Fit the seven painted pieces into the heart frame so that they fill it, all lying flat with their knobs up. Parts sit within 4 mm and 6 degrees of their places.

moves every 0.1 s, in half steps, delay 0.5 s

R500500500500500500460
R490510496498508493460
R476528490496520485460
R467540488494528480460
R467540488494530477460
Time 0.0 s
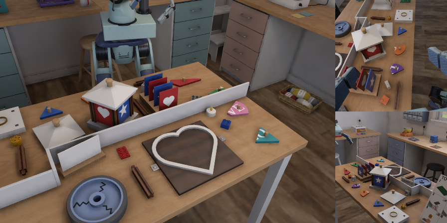C538 R478587513443561445425488565138e456499595

R469536489494530477460
R469538489493530479460
R469538489493530479460
R470536491493530479473
R470534493493530479500
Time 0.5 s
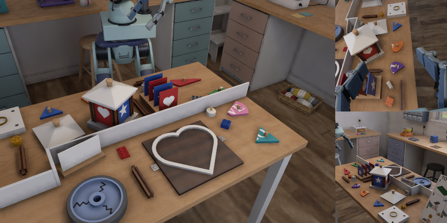C538 R472594511442566453437500578089e457499593

R473534493491530480500
R473534493491532480500
R474532495491532480500
R474532495491532480500
R476532496493530482500
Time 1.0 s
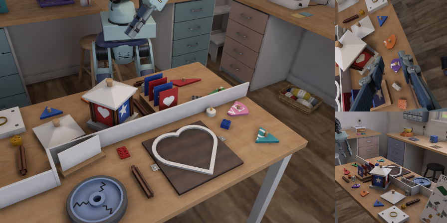C538 R464603508444575465463516592033e458500589

R477532495493530482500
R480530495490532482500
R482528493490532482500
R483528495490532482500
R483528495490530482500
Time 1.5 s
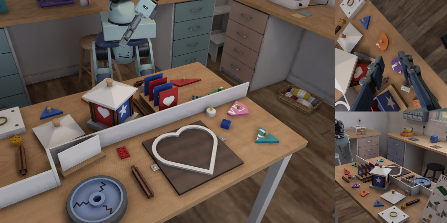C538 R457613507449582475496527596033e459501585

R483528495490530482500
R486526495490532482500
R487524493490532482500
R487524493491532483500
R487524493491532483500
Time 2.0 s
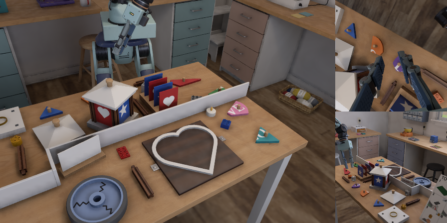C538 R453620505456588481526533591033e459502582

R489524492490532482500
R489522492490532482500
R491520492490532482500
R493520490490532482500
R491518489490532485500
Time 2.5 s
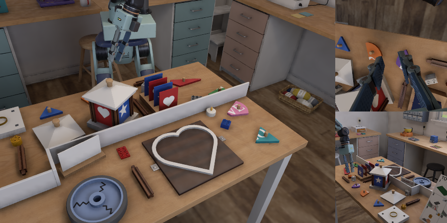C538 R449627503467593485560533573033e458503578

R491516489490532485500
R494516489491532483500
R493514487490532482500
R493514485490532485500
R493514487490532485500
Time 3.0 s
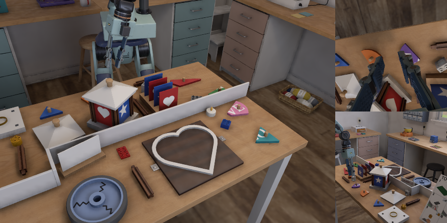C538 R446633501478596485584527548033e457504574

R494512486490532485500
R494510486490532482500
R493510485491532483500
R491508486490534485500
R493508485490532485500
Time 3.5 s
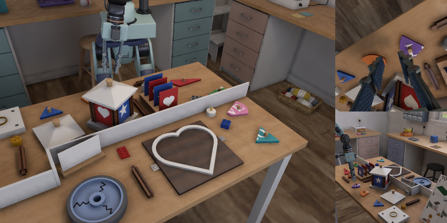C538 R444637497488597481597516518033e455505571

R491506486491532483500
R490506485491532483500
R491506483490534485500
R491504483490534485500
R490502485491532483500
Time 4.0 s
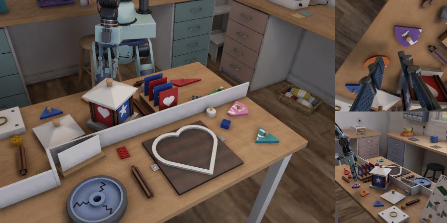C538 R442640493496597475599501486033e452505568

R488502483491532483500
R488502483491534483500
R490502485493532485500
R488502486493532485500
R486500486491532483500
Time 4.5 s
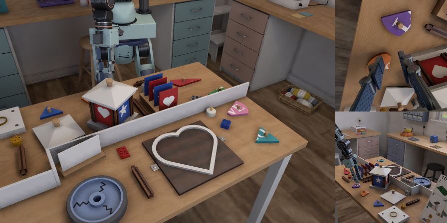C538 R440641489501595468589484457033e447506566

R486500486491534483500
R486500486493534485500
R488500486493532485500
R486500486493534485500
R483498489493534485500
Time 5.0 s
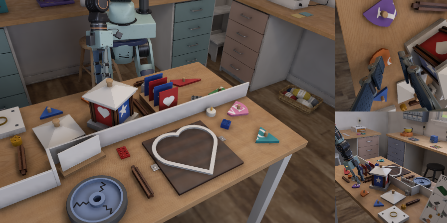C538 R437642485504592460568468434033e441507564

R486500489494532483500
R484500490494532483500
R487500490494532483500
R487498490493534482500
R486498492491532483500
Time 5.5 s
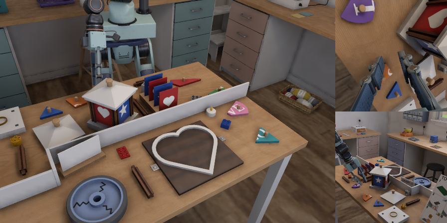C538 R433642481503588453538455419033e432507564

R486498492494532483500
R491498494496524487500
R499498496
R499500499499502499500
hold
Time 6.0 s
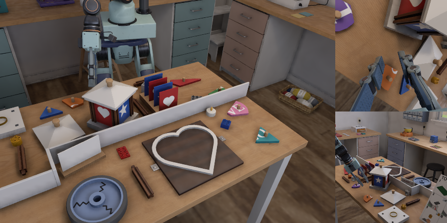C538 R429642479502585447504447415033e415511566

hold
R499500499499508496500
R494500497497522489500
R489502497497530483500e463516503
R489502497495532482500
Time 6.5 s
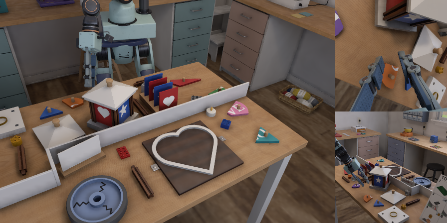C538 R428641478500584445492445417033e411512566

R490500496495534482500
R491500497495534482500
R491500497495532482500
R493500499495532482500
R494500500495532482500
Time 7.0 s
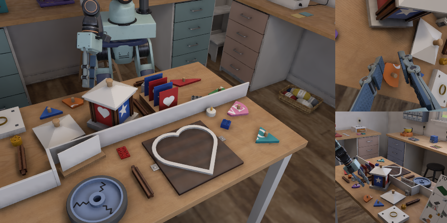C538 R426641477498582443470446422033e404515567

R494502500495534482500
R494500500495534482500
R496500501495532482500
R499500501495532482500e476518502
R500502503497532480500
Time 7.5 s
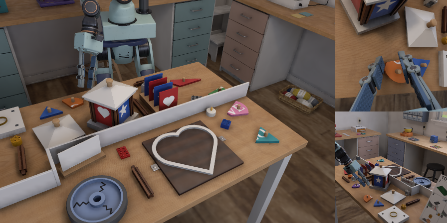C538 R424641476494581442438451438033e398518567

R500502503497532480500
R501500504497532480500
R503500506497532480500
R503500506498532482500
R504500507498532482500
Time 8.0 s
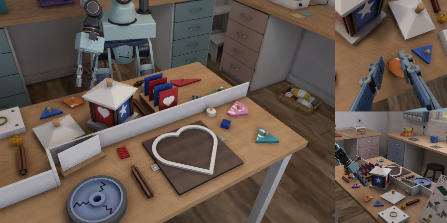C538 R423641477490580441415463463033e392522567

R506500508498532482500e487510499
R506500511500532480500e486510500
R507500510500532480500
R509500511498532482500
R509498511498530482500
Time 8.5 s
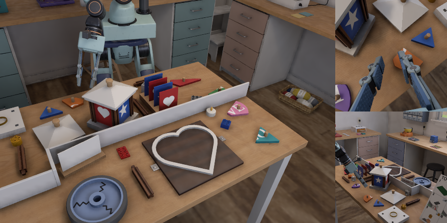C538 R424641478487581443403479492033e390525567

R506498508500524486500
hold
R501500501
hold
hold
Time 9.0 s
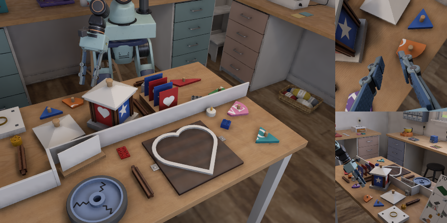C538 R426641481486583446402497522033e387527566

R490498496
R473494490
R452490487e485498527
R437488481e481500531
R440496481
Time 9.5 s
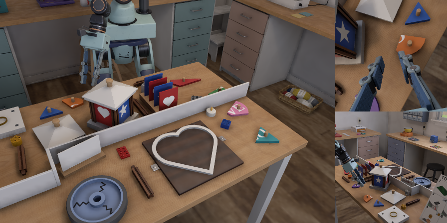C538 R426641482485584447404500527033e388527566

R455508487
R476512493
R490504496500500500500
hold
R501500501
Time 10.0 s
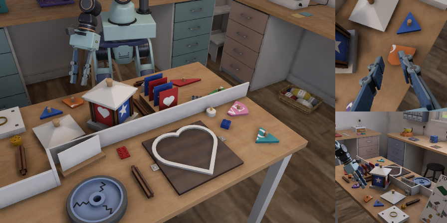C538 R413639478485584447404500526033e384526572

hold
R500510497
R497522489
R498534484
R498540484
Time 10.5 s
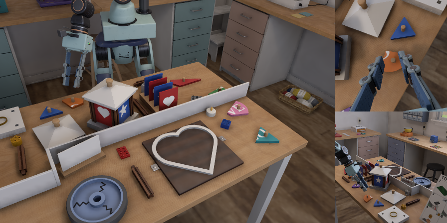C538 R410640477486584448403500526033e383528572

R498544490
R499544496e477540481
R500534500
R500522500
R500510500
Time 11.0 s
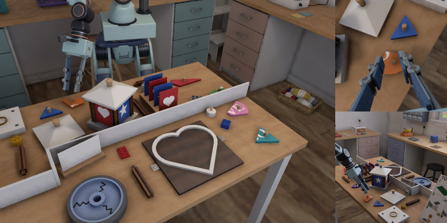C538 R410647474486584448404500526033e381533567

hold
hold
R500500500500500500467
hold
hold
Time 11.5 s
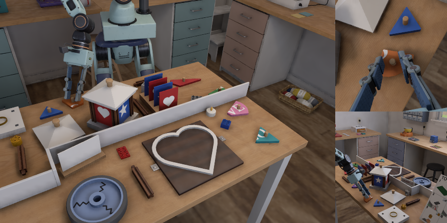C538 R410655473486584448404500526033e377540563

hold
hold
hold
hold
hold
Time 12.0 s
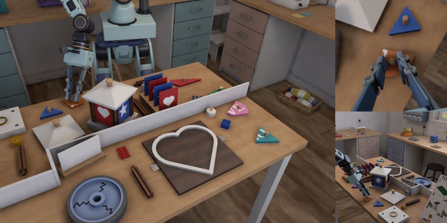C538 R410655473485584448404500526012e377540563

R501474501
R503444500500498500500
R510416501500496500500e532434539
R517402500500494500500e540428548
R527398501500492500500e546430547
R541398498500490500500e545440546
R557406496500490500500e539456535
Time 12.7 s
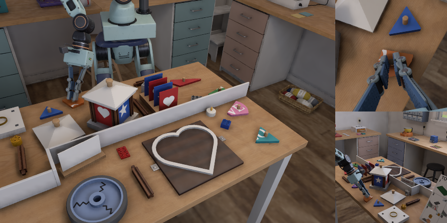C538 R410651474486584447403500526011e380535566

R569416495500490500500
R582430490500492500500
R593446487501490499500
R603462480501490499500
R604476476499490499500e530500451
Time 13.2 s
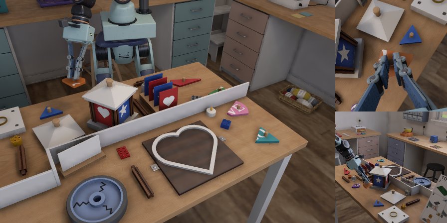C538 R418625474489584446402500519011e391519578

R607488467499490499500e533506437
R604498462499490499500e536514429
R600504455499492499500e537522424
R597504449499492499500e541530423
R594502441500490500500e543536422
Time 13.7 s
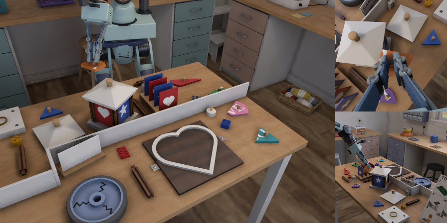C538 R442610471494584446401500511011e400515572

R591502435499490501500e544540423
R582504429497490500500
R580504424499490499500
R572510420499490499500
R568522418497490500500
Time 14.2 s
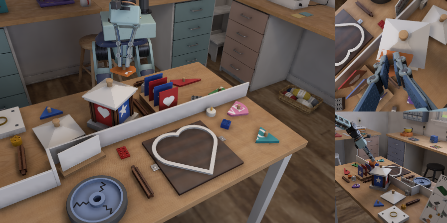C538 R470610459499584446400500502011e411521551

R560538419496490499500
R551554421496490499500
R537574433496492499500
R529588444497492500500
R519596460497490500500e515572467
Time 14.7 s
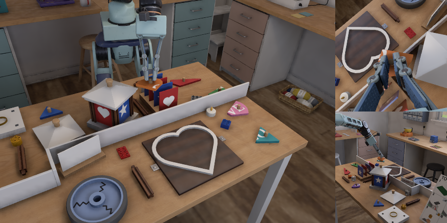C538 R492612439503585447400500493011e426536531

R510598473499490499500
R503584486
R498564493499496499500
R497534497
R497510500
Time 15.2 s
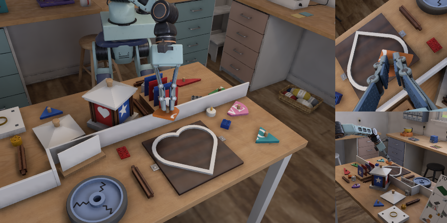C538 R504631422508584447401499485011e438556519

hold
hold
hold
hold
R507506501500502500500
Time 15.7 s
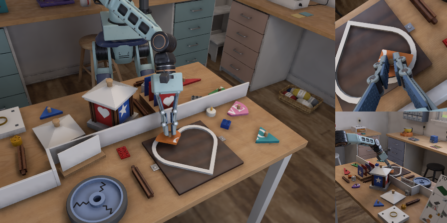C538 R505648419511584447402500480011e438564516

R513512504
R511514503499502501500
R504510501
R500510500
R499512501501500499500
R499512501
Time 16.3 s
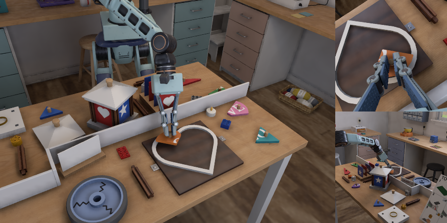C538 R506649420510584447402500481011e439564516

R497510503
R497508503
R499506501
hold
hold
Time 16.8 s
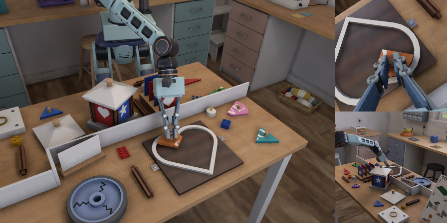C538 R507652420510584447402500482011e440566516

R500502500
hold
R500502500500500500516
hold
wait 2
R499496501500500500505
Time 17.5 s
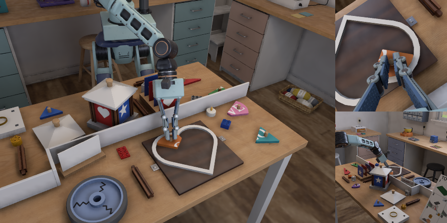C538 R507653420510584447402500482011e440566516

R500476503
R499452507
R495430520
R492418534
R485420553503502500500
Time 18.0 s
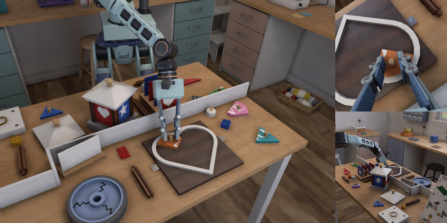C538 R507653420510584447402500482029e440566516

R480430567
R473442580e453432543
R466454587e450434549
R462466588504502501500e453436552
R457474590e456440554
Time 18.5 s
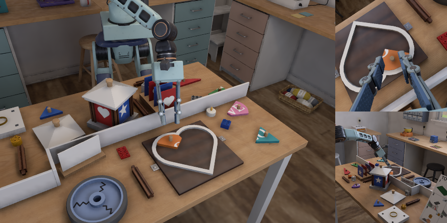C538 R504635428510584447402500482033e434552521

R455482590e456444560
R449488590e456446566
R445494588504500501500e457452567
R442498586e460456570
R436504583504502499500e461460574
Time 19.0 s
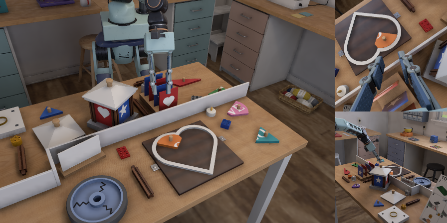C538 R495623450509584447401500483033e421533534

R433510580504502499500e464464574
R432518576e466472573
R429524573e468478570
R429536568504502501500e471486558
R430548560e472494543
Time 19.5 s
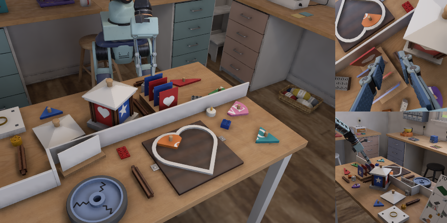C538 R479621474509585448401500484033e410520554

R444564546e470512513
R454574536e463530484
R472568520503500500500e463540464
R489554509e471540461
R497532503e487526473
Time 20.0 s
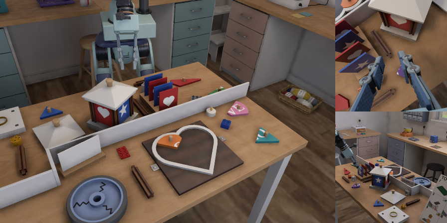C538 R460629492508586449401500485033e401514571

Re498508490
hold
hold
R501520493
R504540487
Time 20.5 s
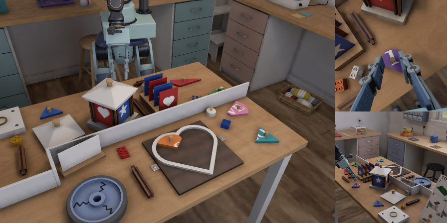C538 R454645497508586450401501484033e393523564

R505546486
R506540491
R501528496
R499516499
hold
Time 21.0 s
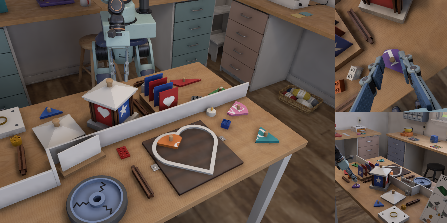C538 R454649496508587451401500485033e391528559

hold
hold
R500500500501500501467
hold
hold
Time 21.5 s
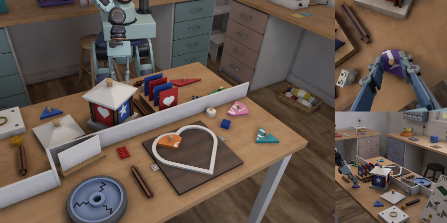C538 R455655495508586450401500485033e389535553

hold
hold
hold
hold
hold
R503474500
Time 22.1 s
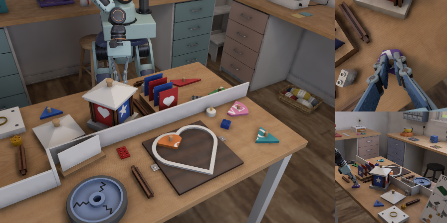C538 R455655495507587451401500485012e390534553

R503444497e520448542
R507416493500498500500e538422565
R513400487500496500500e553414577
R524396478500496500500e555426570
R535398467499496499500e537454548
R549414455499494499500e516486510
R557426444500494500500e510508476
